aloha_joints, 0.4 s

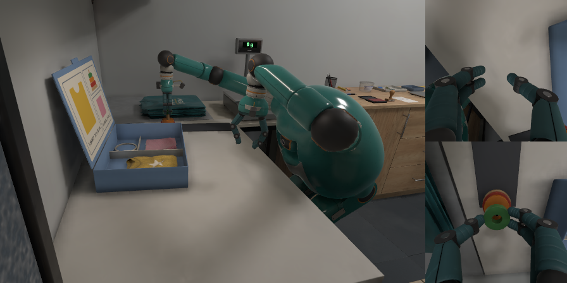R joints 124 78 -64 75 96 -108 -58, 607 -347 854, 0 0 -100, 7 100 0, 35, tips 0 -26 145, 12 26 146, -12 25 146. L joints 138 78 -60 124 -62 105 55, 409 170 901, 9 1 -100, 88 -47 7, 35, tips 0 27 145, 12 -26 146, -12 -26 146. Torso joints 225. Base. Camera 732 903 1243, -25 -88 -40, -97 26 4
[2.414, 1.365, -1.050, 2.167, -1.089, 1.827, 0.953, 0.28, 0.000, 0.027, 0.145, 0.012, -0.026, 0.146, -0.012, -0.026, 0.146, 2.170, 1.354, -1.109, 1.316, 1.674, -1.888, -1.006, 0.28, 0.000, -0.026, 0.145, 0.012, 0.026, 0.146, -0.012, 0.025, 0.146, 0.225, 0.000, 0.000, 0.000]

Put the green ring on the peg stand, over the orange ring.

[2.414, 1.365, -1.050, 2.167, -1.089, 1.827, 0.953, 0.28, 0.000, 0.028, 0.145, 0.012, -0.026, 0.146, -0.012, -0.026, 0.146, 2.151, 1.365, -1.103, 1.339, 1.677, -1.867, -0.996, 0.16, 0.000, -0.015, 0.141, 0.012, 0.017, 0.144, -0.012, 0.016, 0.144, 0.225, 0.000, 0.000, 0.000]
